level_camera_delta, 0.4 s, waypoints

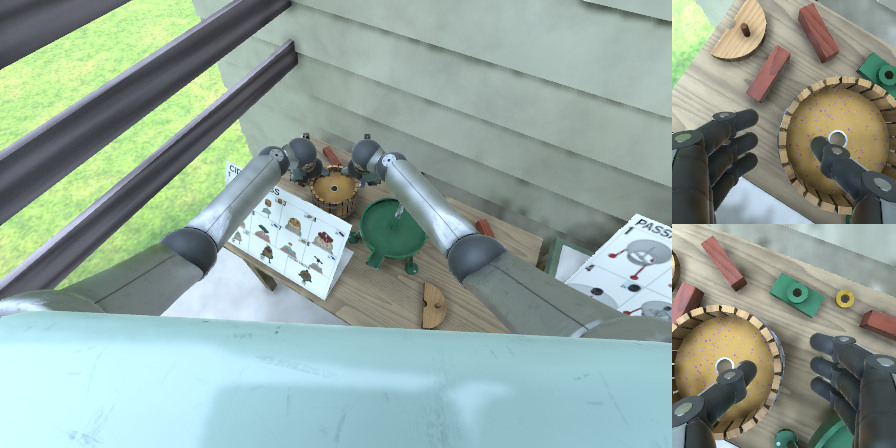R 82 732 577, 3 90 44, 100 0 -6, 48, tips 0 -34 145, 23 32 146, 0 32 146, -23 32 146. L -84 735 583, 1 90 43, 100 1 -5, 47, tips 0 33 145, 23 -32 147, 0 -32 147, -23 -32 147. Base. Camera 891, 0 88 48, 100 0 0

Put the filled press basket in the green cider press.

R491543497501500500501t500500500i500499500m500499500r500499500 L498540501500500500499t500500500i500500500m500500500r500500500 B500500500
